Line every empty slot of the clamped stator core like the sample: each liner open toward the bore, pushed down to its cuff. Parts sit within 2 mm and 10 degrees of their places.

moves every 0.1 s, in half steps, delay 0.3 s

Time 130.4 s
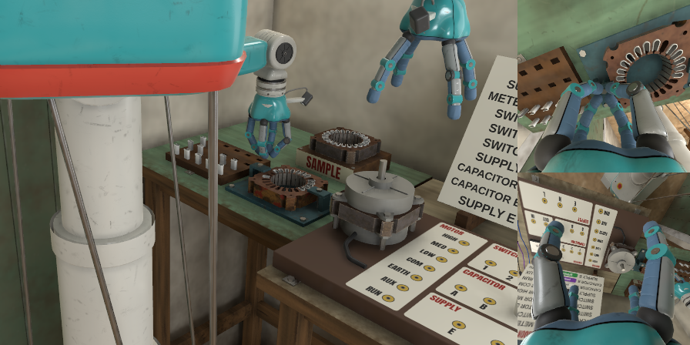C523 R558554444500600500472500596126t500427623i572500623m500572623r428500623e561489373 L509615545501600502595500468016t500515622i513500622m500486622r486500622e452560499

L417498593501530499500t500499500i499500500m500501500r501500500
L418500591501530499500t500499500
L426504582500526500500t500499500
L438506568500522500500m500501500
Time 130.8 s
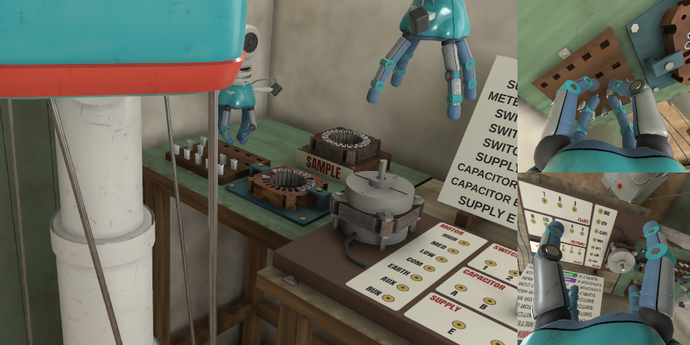C523 R558554444500600500472500596126t500427623i572500623m500572623r428500623e561489373 L490615567501600502583500445023t500518623i518500624m500482623r482500623e439557514

L458504543501514499500t500499500
L478502523503508500500i499500500m500501500r501500500
L491500508
hold
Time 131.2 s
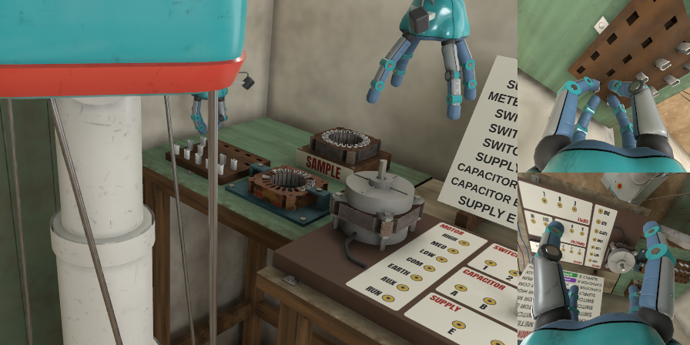C523 R558554444500600500472500596126t500427623i572500623m500572623r428500623e561489373 L477616582502600501573499432021t500517623i517500624m500483623r483500623e433552523

L500498500500500500500
hold
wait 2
L499498499
hold
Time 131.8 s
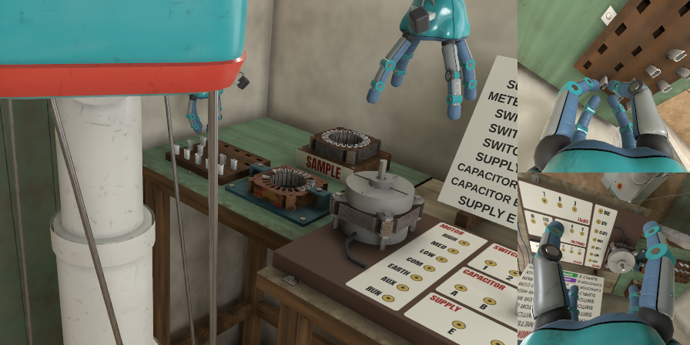C523 R558554444500600500472500596126t500427623i572500623m500572623r428500623e561489373 L476616583501600502572500431020t500517623i516500624m500483623r484500623e433551524

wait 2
L499516499
L499534499
L499532499
L499520499t500496500i495500500m500504500r504500500
L499508499t500495500i494500500m500505500r505500500
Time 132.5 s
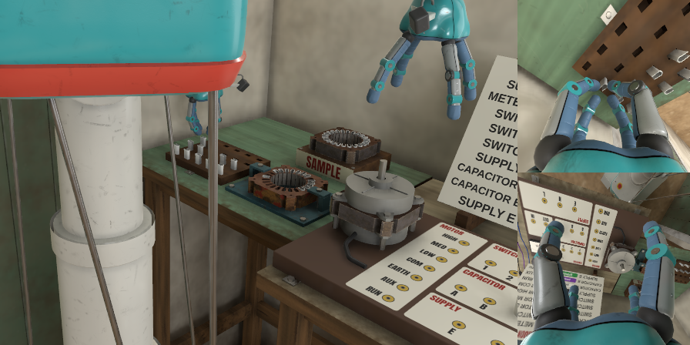C523 R558554444500600500472500596126t500427623i572500623m500572623r428500623e561489373 L476620583502600502572500431020t500517623i516500624m500483623r484500623e434552524

Lm500505500r505500500
Lt500495500i494500499m500506500r506500500
Lt500500499i494500500m500501500r506500500
Lt500501500i494500500r506500500
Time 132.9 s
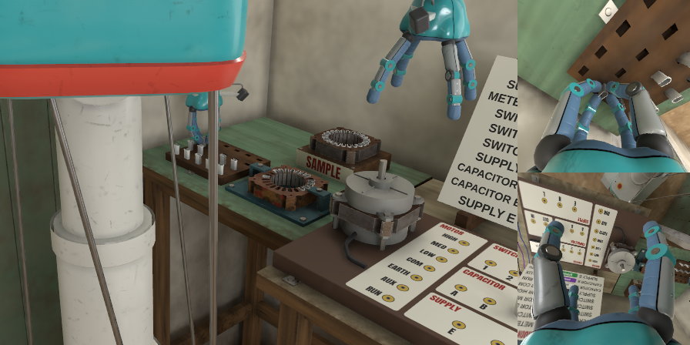C523 R558554444500600500472500596126t500427623i572500623m500572623r428500623e561489373 L476623583501600502572500431014t500513623i513500624m500486624r487500623e435552524

Li494500500r501500500
Lt500496499i495500497m500507497r506500497
Lt500494498i494500495m500509496r507500495
L500494500
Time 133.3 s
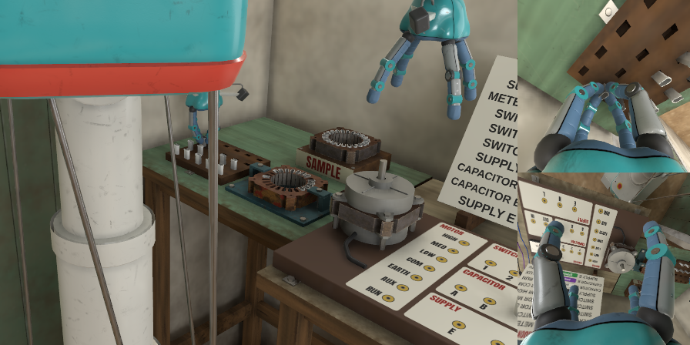C523 R558554444500600500472500596126t500427623i572500623m500572623r428500623e561489373 L476623583501600502572500431013t500513623i509500625m500487624r490500625e435552524

L500488500m500507497r507500496
L499472501i495500497e486496505
L499458499
L500452494500506500500i496500498r506500497
